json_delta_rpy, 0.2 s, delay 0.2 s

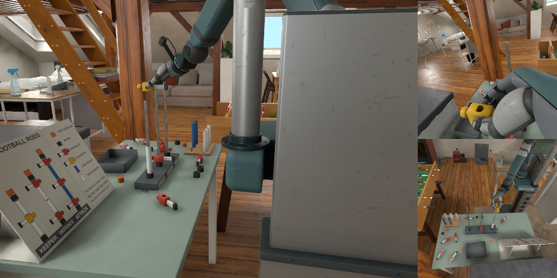R 400 548 381, -12 78 -61, 99 15 0, 17, tips 15 30 124, 21 62 125, 4 62 125. Base. Camera -611 123 504, 94 20 -28, 21 -98 0

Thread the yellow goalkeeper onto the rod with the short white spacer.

{"arm": {"position": {"x": 1.2, "y": 1.8, "z": -11.1}, "grip": 0.03}}
